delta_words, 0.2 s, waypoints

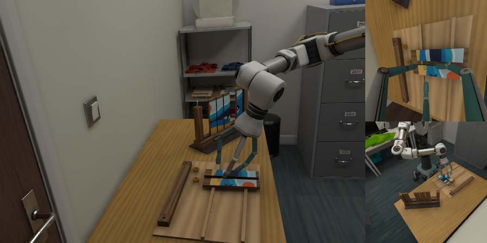R 101 523 837, -41 91 8, 63 34 -70, 59, tips 0 -36 200, 31 18 200, -31 18 199. Base. Camera 595, -3 38 92, 100 8 0

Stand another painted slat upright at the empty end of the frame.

R left 1 down 11 close 1t500501500i500501500m500500500 B500500500
